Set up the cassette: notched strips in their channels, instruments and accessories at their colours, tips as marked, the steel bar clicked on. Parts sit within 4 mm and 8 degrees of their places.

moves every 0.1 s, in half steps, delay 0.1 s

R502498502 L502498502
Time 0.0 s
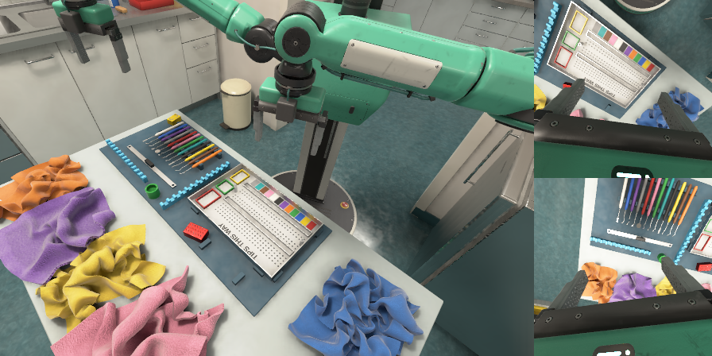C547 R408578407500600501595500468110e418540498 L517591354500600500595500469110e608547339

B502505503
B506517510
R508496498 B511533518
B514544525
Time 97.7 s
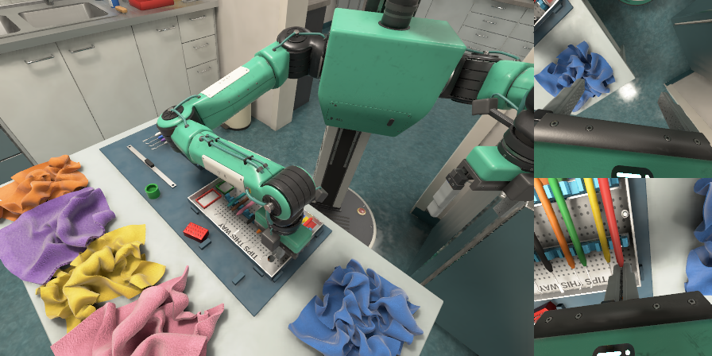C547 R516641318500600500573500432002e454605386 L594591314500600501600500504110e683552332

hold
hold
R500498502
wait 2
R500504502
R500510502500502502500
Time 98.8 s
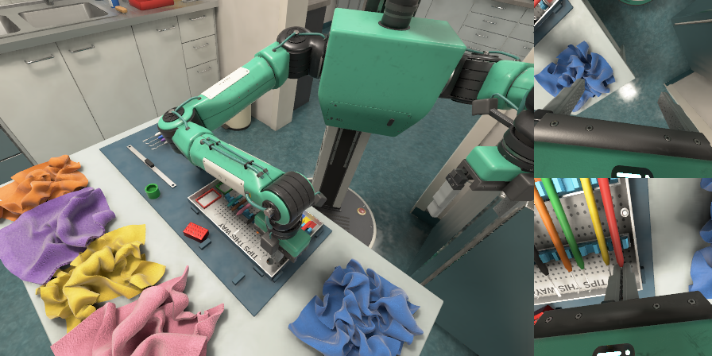C547 R515645318499600500572501431002e455606386 L594591314500600501600500504110e683552332

hold
R500500502500500500510
R500498500500500500508
hold
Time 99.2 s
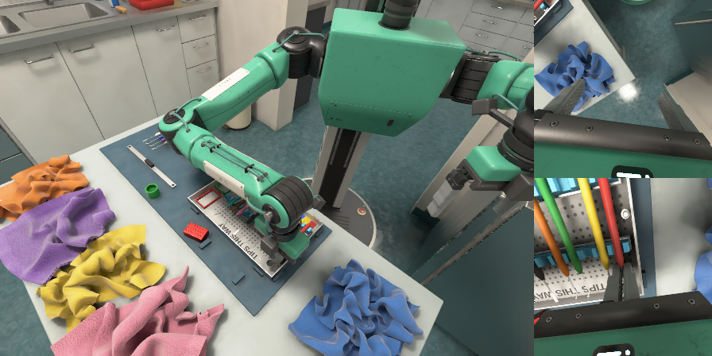C547 R515647318499600500572501431012e455607386 L594591314500600501600500504110e683552332

hold
hold
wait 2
R501478504
R497458507
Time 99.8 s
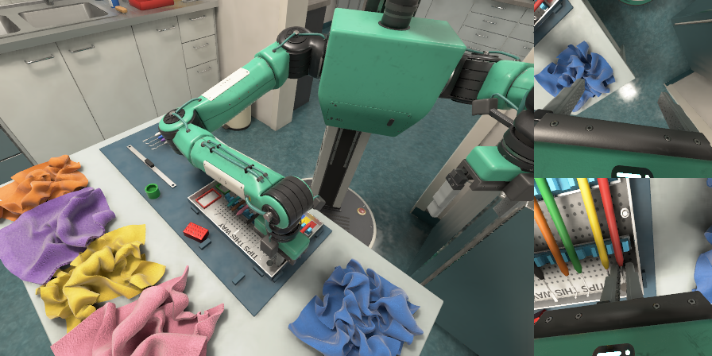C547 R515647318499600501572501431009e455607386 L594591314500600501600500504110e683552332

R475452529e475476519
R452462554e453478550
R433478572
R424492580
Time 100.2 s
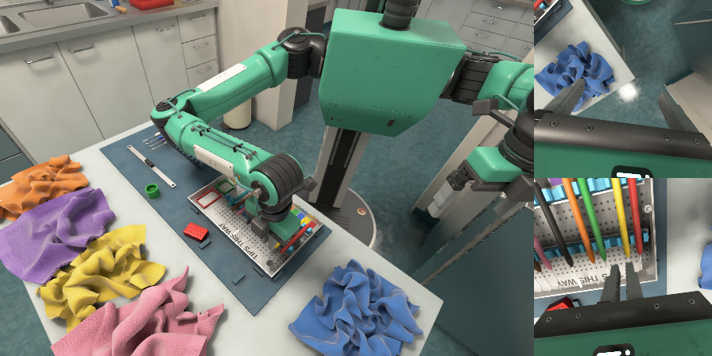C547 R509638325499600500572501431009e449603391 L594591314500600501600500504110e683552332

R422500583500500500500
R422500583
R422498583
R423498584
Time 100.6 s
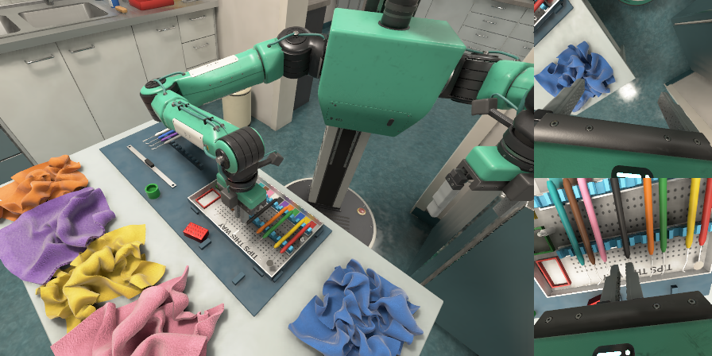C547 R492638343500600500572500431009e437601412 L594591314500600501600500504110e683552332

R422498583
R424498582
R424498582
R424498582
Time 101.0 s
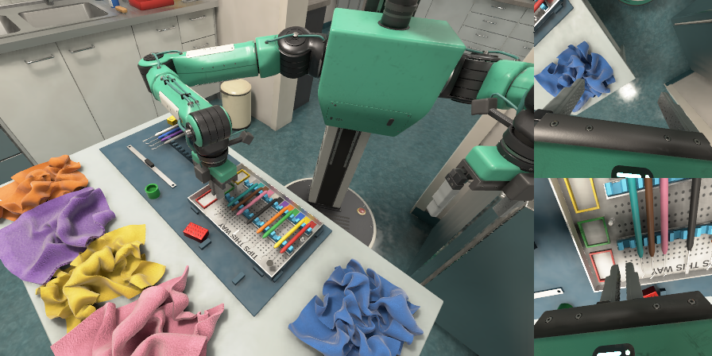C547 R475638360499600500572500431009e429595436 L594591314500600501600500504110e683552332

R422498583
R424498582
R424498582
R424498582
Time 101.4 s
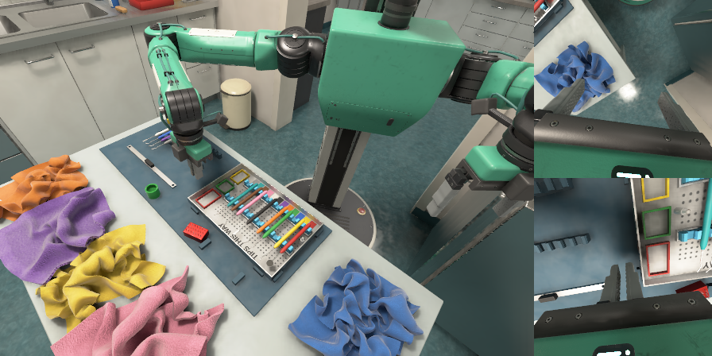C547 R458638377500600500572500431009e428583462 L593591314500600501600500504110e683552332

R424498582e527446595
R424498582e532450590
R424498582500498500500e535458583
R424498582e537456574
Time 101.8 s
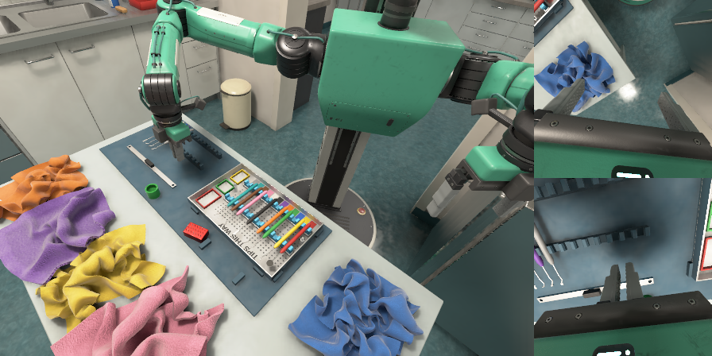C547 R442638394500600500573500431009e434571484 L594591314500600501600500504110e683553332

R424500582500500500500e537462564
R428504577e535466552
R448510555e522480530
R468518535
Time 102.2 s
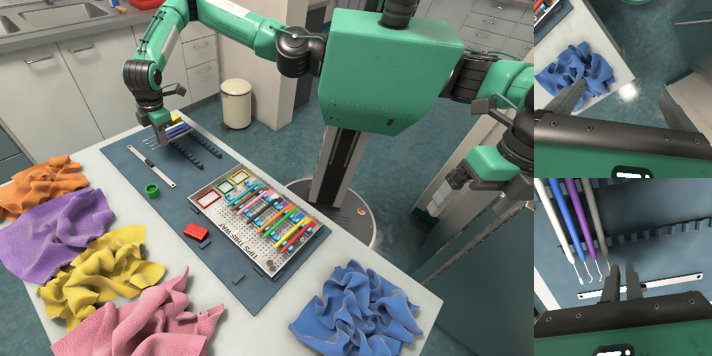C547 R426639411500600500573500431009e442562499 L594591314500600501600500504110e683553332

R487514515
hold
hold
hold
hold
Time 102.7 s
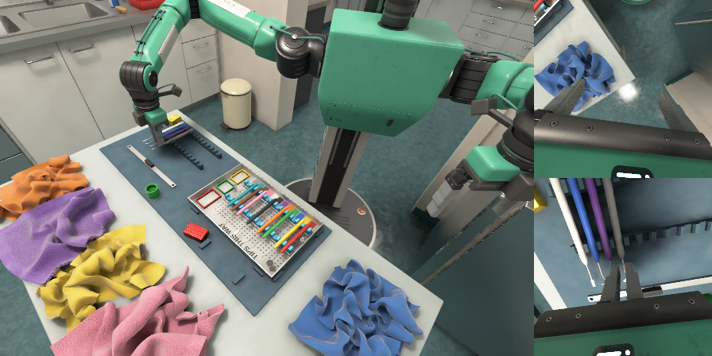C547 R423642413500600500573500432009e443561501 L593591314500600501600500504110e683553332

hold
R504498501
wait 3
R502502500
R504510499
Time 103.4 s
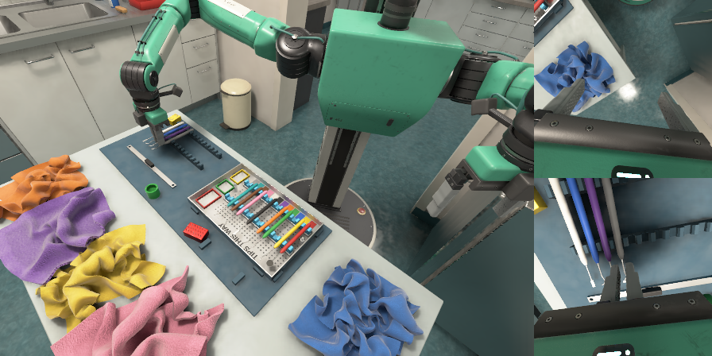C547 R423642413500600500573500431009e443561501 L593591314500600501600500504110e683553332

R504518501
R502524502
R502520502
R502514500
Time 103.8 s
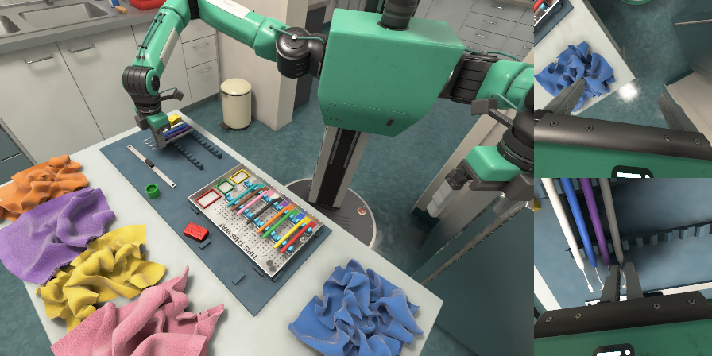C547 R424646413500600500573500431009e443561500 L594591314500600501600500504110e683553332

hold
hold
hold
R500498502498500500497
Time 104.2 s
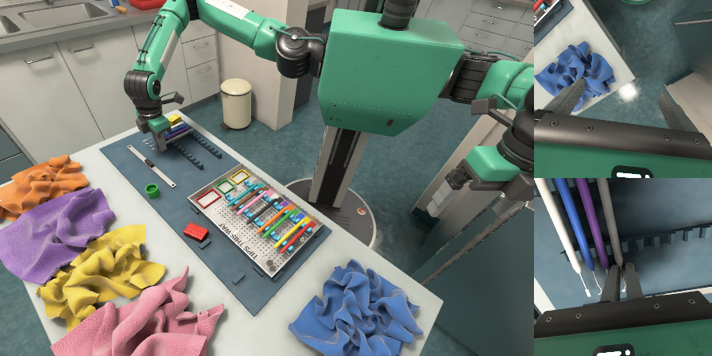C547 R424648413500600500573500431009e442561499 L593591314500600501600500504110e683553332

hold
R502498502500500500500
R502496502500500500497
R502496502
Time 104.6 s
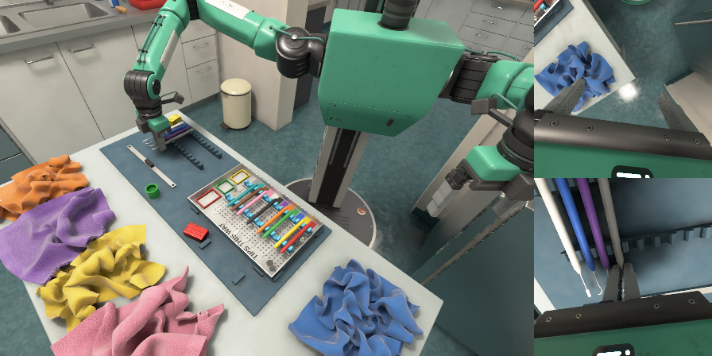C547 R424648413500600500573500431004e442561499 L593591314500600501600500504110e683553332

R502496502500500500500
R502498502500500500506
hold
R502496502
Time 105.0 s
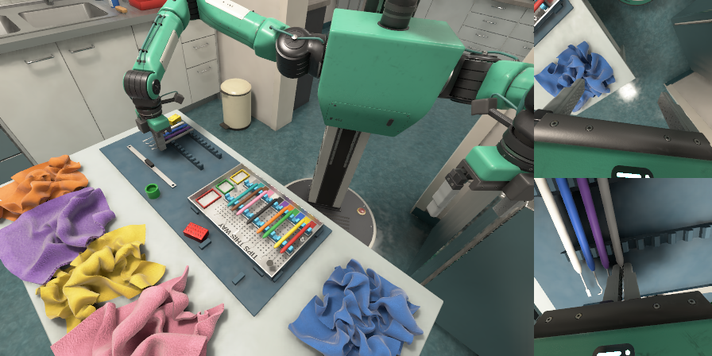C547 R424648413500600500573500431004e442561499 L594591314500600501600500504110e683553332

R502492502
R502486502
R502478502
R502472502
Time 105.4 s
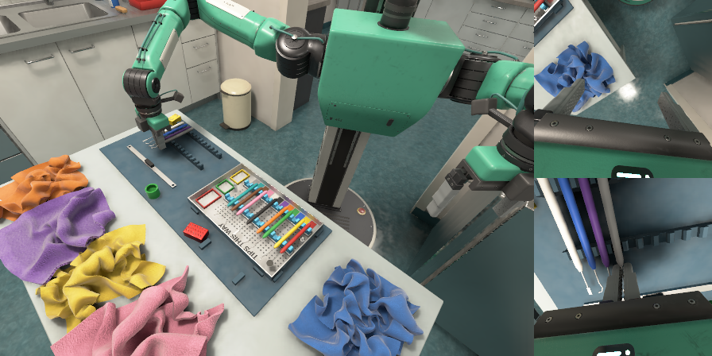C547 R424646413500600500573500431005e443561500 L593591314500600501600500504110e683553332

R502468502
R502468502
R502470502
R502478502
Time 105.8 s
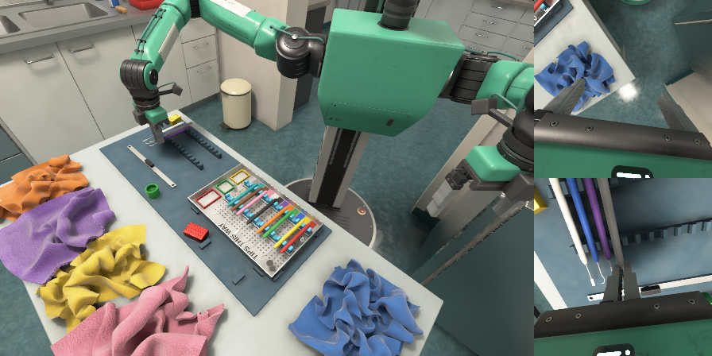C547 R424640413500600500573500431005e444560501 L594591314500600501600500504110e683553332

hold
R502496502
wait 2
R515496485
R532496467
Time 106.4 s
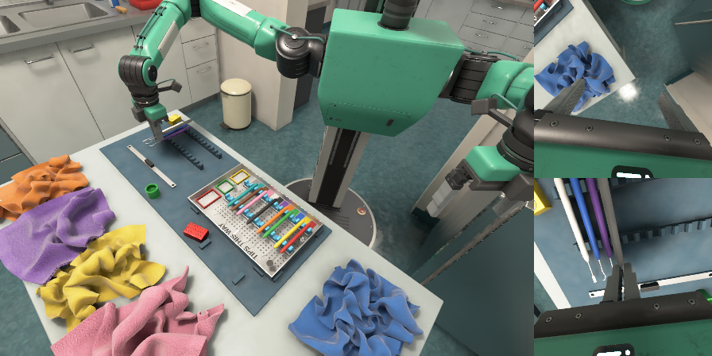C547 R424638413500600500573500431005e444560502 L593591314500600501600499504110e683553332

R554496444e470532459
R568498430
R576498420
R578498417
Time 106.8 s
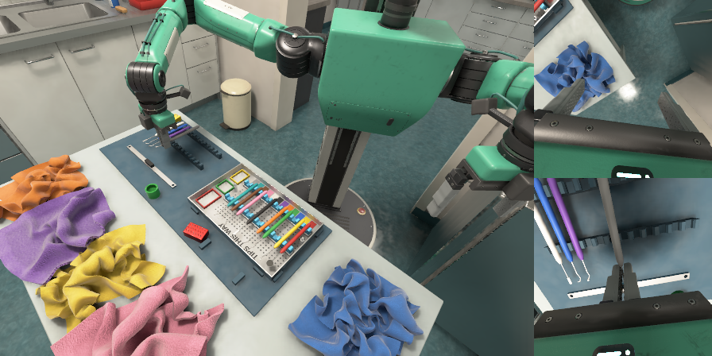C547 R433638403500600500573500431005e439565494 L594591314500600501600499504110e683553332

R579498417500500500500
R578498419
R578498419
R578496417
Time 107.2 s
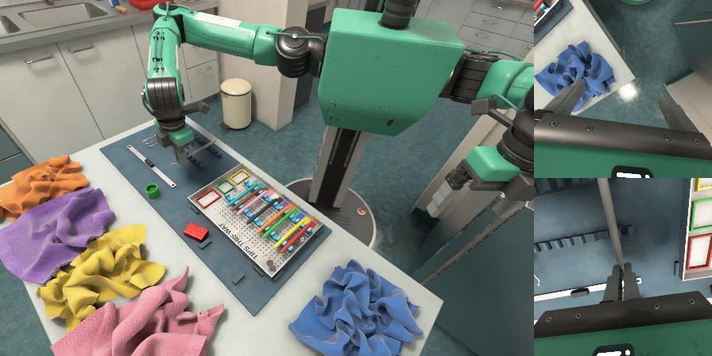C547 R449638385500600500573500431005e431576476 L593591314501600501600499504110e683553332

R579498417
R578498417
R576498420
R573500425e510544386
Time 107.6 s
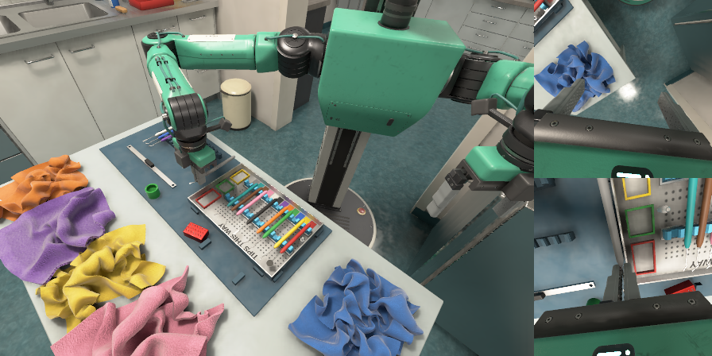C547 R465638367500600500573500431005e428589452 L593591314501600501600499504110e683552332

R556510444
R536516464
R518512486
R506504497
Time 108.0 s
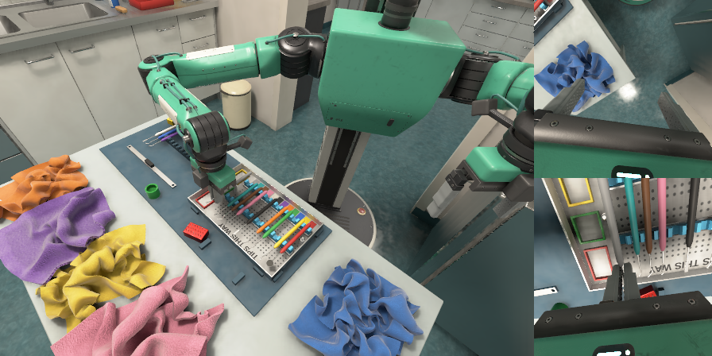C547 R477640355500600500573500431005e430596434 L594591314500600501600500504110e683552332

hold
hold
R500502502
R500510502
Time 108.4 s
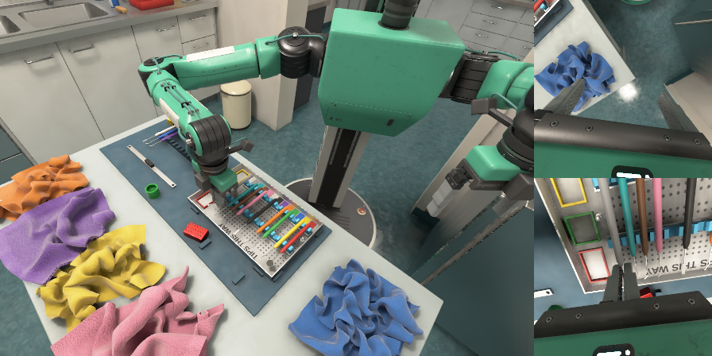C547 R478641354500600500573500431005e430597433 L594591314500600501600500504110e683552332

R502518502
R502524502
R502520502
R500512502
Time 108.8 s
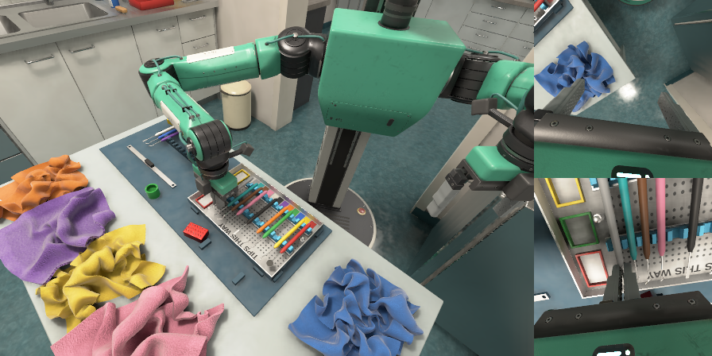C547 R478645354500600500573500431005e430598434 L594591314500600501600500504110e683552332

R500504502
R502500502500502500510
R502498502500502500505
hold
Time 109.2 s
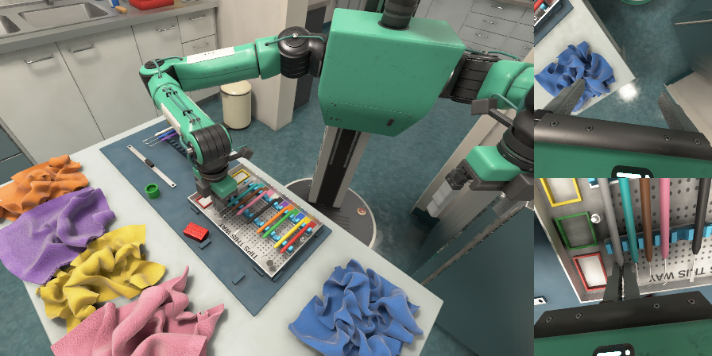C547 R478647354500600500572500431005e430598434 L594591314500600501600500504110e683552332

hold
hold
hold
R502478502
R497458507
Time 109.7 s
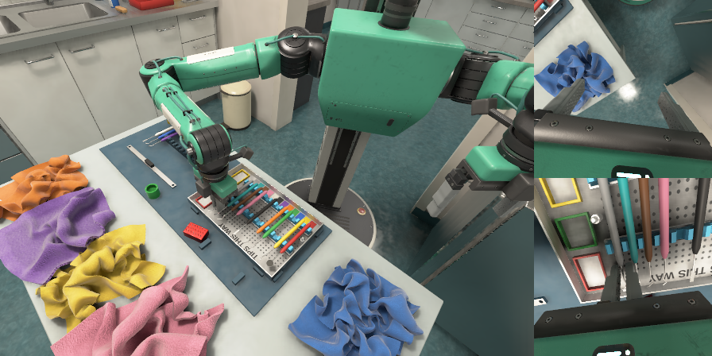C547 R477647354500600500572500431009e430598434 L594591314500600501600500504110e683552332

R477454529
R454464556
R435480576
R428492581
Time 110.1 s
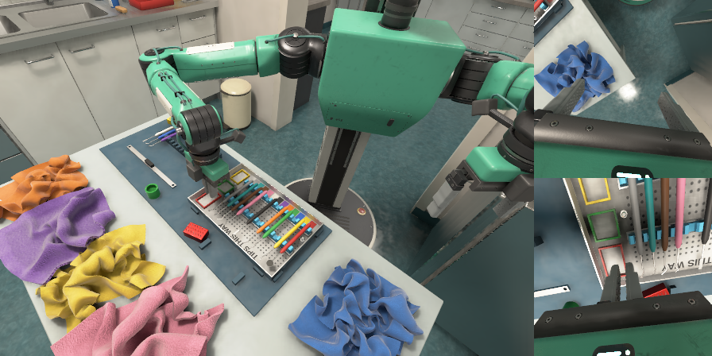C547 R471639362500600500572500431009e428593441 L594591314500600501600500504110e683552332

R425498584
R425498584
R425498586
R427496586500498500500
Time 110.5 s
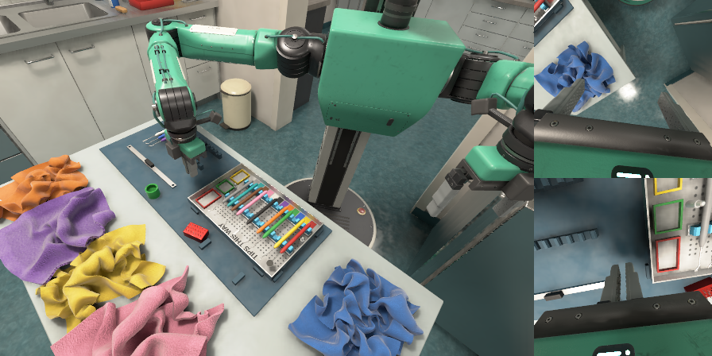C547 R454639379500600500572500431009e428581466 L593591314500600501600500504110e683553332

R427498584e530446592
R425498584e535452583
R427498584e537454574
R425498584e538458568
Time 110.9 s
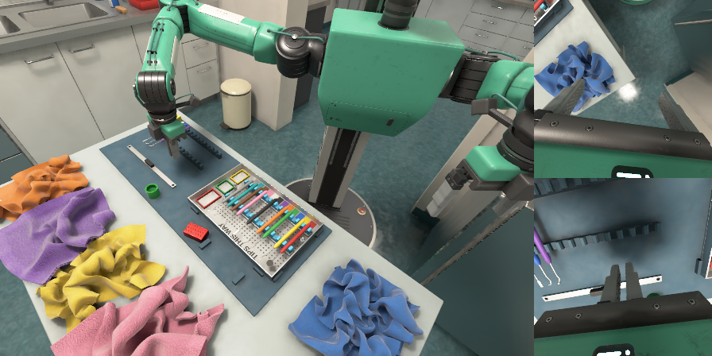C547 R438639397501600499573499431009e435569487 L594591314500600501600500504110e683553332

R427498584e538462560
R432502579e534470550
R449512561e522484530
R470518536
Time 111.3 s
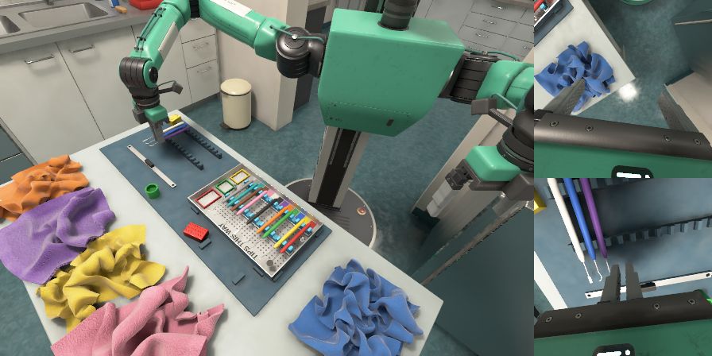C547 R423639414501600500573499431009e443560501 L594591314500600501600500504110e683553332

R487514515
hold
R502498502
hold
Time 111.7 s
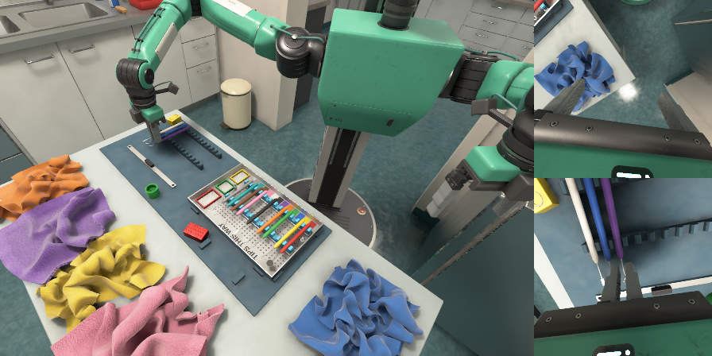C547 R420642417501600500573499431009e445559502 L593591314500600501600499504110e683553332

R502498502
R502504502
R502510502500500502500
R502518502
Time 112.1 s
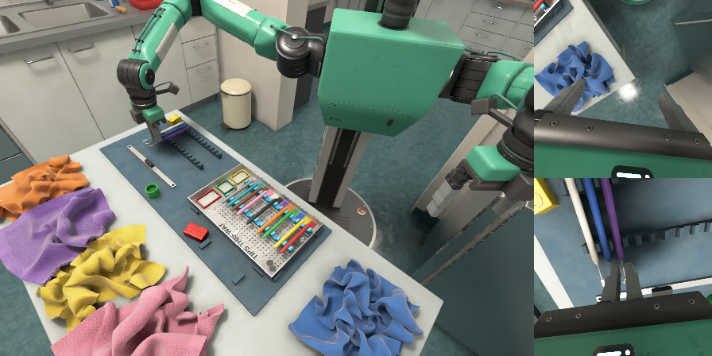C547 R420643417500600500573500431009e445559502 L593591314500600501600500504110e683553332

R502522500
R500520500
R502514502
hold
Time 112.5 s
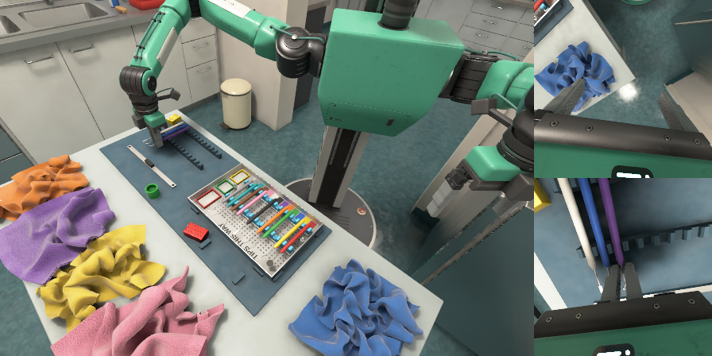C547 R420647417500600500573500431009e444560501 L593591314500600501600500504110e683553332

R502500502
hold
R502498502500500500497
hold
hold
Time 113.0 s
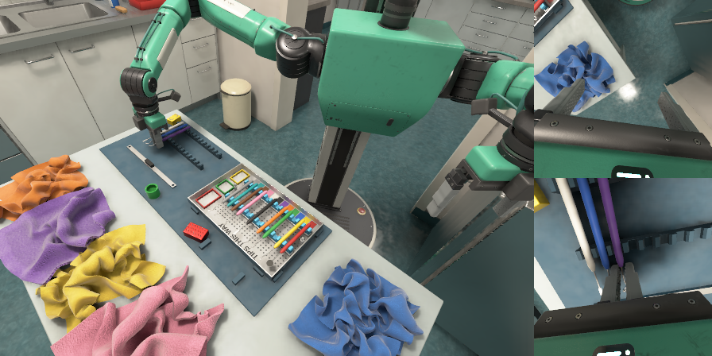C547 R420648417500600500573500431005e444560501 L594591314500600501600500504110e683553332

hold
R500496502500500500497
hold
R502496502
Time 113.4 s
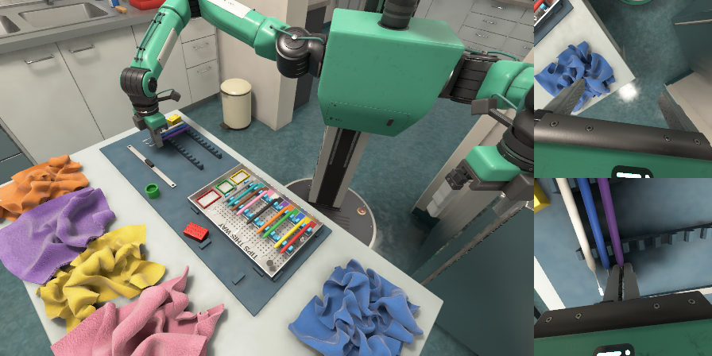C547 R420648417500600500573500431004e444560501 L594591314500600501600500504110e683553332

R502492502500500500506
R502486502
R502478502
R502472502
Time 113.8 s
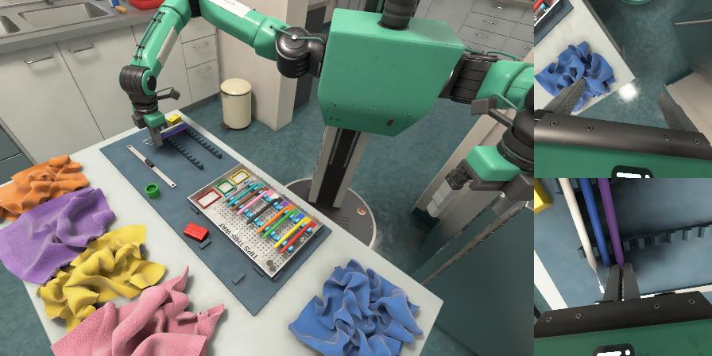C547 R420646417500600500573500431004e444560501 L593591314500600501600499504110e683553332

R502468502
R502468500
R502470502
R502478502
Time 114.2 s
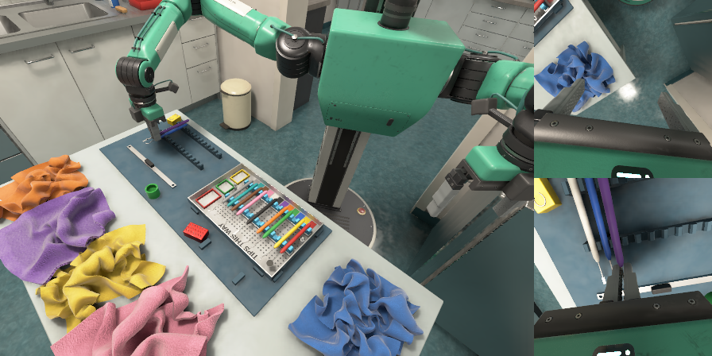C547 R420640417500600500573500431004e445559502 L594591314500600501600500504110e683553332

hold
hold
hold
R516498487
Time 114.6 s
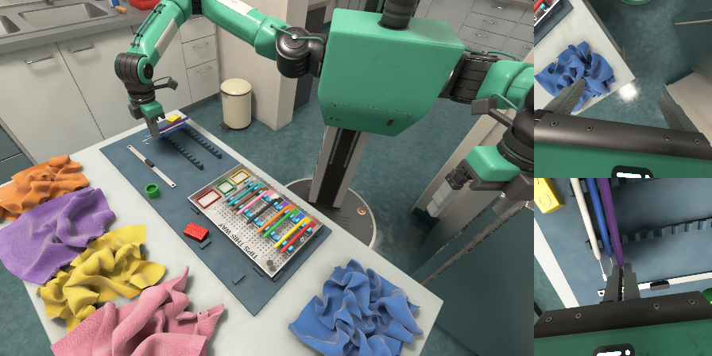C547 R420638417500600500573500431004e445558503 L593591314500600501600500504110e683553332

R533498469
R553498447
R568498432e464536454
R577498424
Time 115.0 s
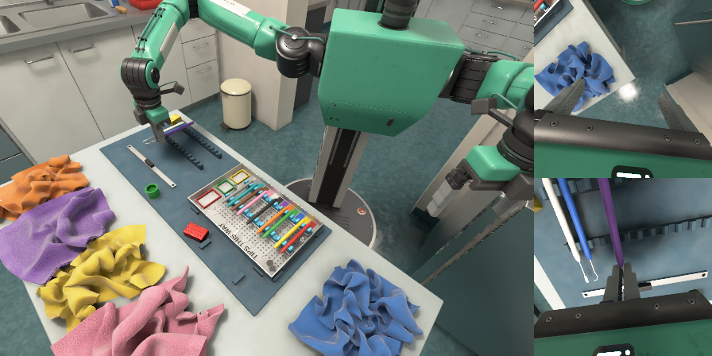C547 R428639409500600500573500431004e443560499 L594591314500600501600499504110e683553332

R578496421
R578498421
R578498421
R577498424
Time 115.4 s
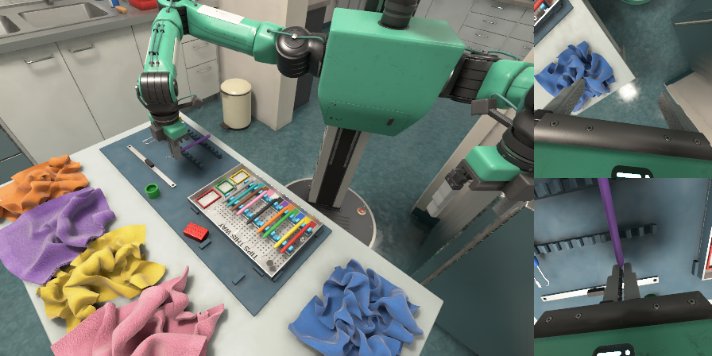C547 R444638391500600500573500431004e434569485 L593591314501600501600499504110e683553332

R579498423
R578498421
R578498419
R578498421
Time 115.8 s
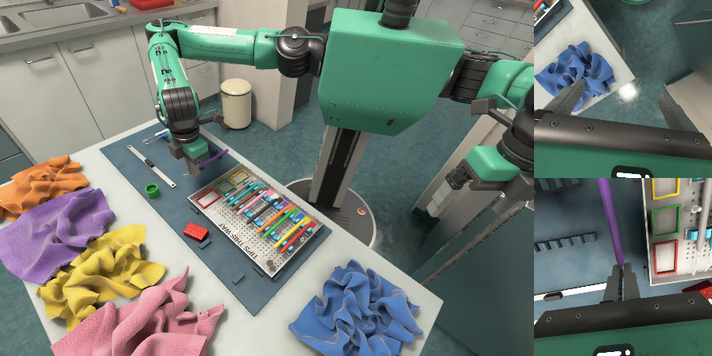C547 R460639375500600500573500431004e428582465 L593591314501600501600499504110e683552332

R578496421
R578496421e511548378
R578498421
R577498424
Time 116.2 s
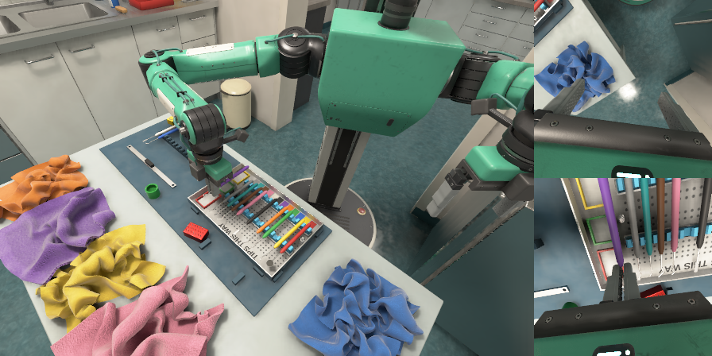C547 R476638358500600500573500431004e429594440 L593591314501600501600499504110e683553332

R577498424
R577500424
R573502426
R555508446
